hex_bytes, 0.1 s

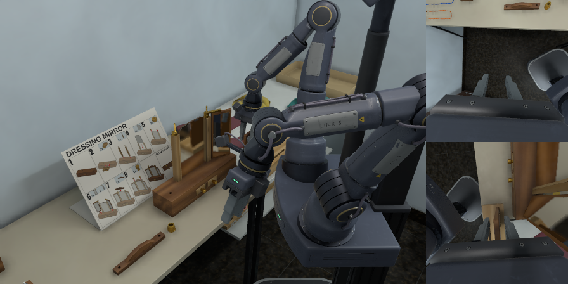R 130 783 1256, -10 99 -14, -78 1 63, 32. L 45 607 654, -32 94 -13, 57 30 76, 38. Base. Camera 983, 0 54 84, 100 0 0

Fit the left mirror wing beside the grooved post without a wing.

800800800800800800FFF800800800800800800A6F800800800
